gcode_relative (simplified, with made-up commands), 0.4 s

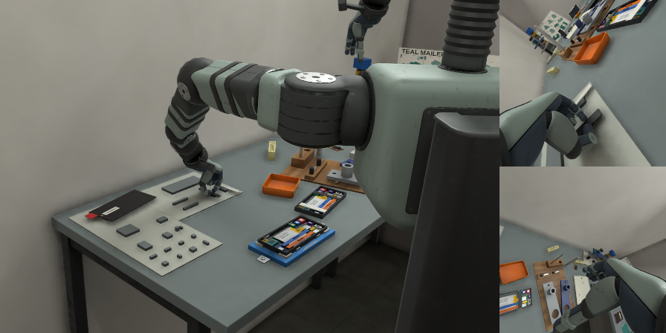R 562 12 403, 0 0 -100, 100 0 0, 81, tips 13 -10 103, 18 89 104, 3 90 105, -11 90 102. L 598 348 9, 0 0 -100, -78 63 0, 3, tips 15 -26 90, 16 -47 92, 5 -37 57, -9 -34 52. Base. Camera -673 388 618, 92 -10 -38, -9 -99 5

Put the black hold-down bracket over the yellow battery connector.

T1 G91 G1 X0.2 Y0.3 Z0.0
T2 G91 G1 X-19.1 Y-21.1 Z27.9 A0.9 B0.5 C-0.5 S0.0
T2 M100 (thumb) -0.3 -1.3 -0.6
T2 M100 (middle) 0.0 0.0 -1.4
T2 M100 (ring) 0.0 -0.5 -1.5
